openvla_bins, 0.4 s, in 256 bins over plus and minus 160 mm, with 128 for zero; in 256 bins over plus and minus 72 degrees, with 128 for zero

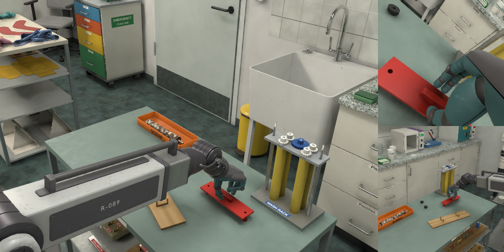R 118 210 1193, -1 87 50, 76 -32 57, 30, tips 15 25 122, 24 70 123, 7 70 123, -9 32 79, -18 32 70. Base. Camera 818, 2 -87 -49

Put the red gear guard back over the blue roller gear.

128 132 130 128 128 128 79 128 128 128 128 127 128 128 127 128 128 128 128 128 128 128 128 128 128
